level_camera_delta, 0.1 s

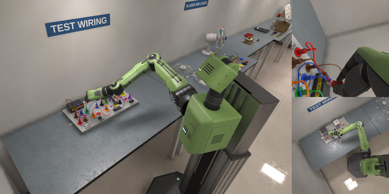R -302 809 983, -55 71 43, -78 -27 -56, 0, tips 16 36 124, 16 58 126, 7 46 63, -11 44 55. Base. Camera 957, 5 61 79, 100 -9 0

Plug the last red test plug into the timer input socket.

R513499500509506501499t499512496i502487495m500500500r500500500 B500500500
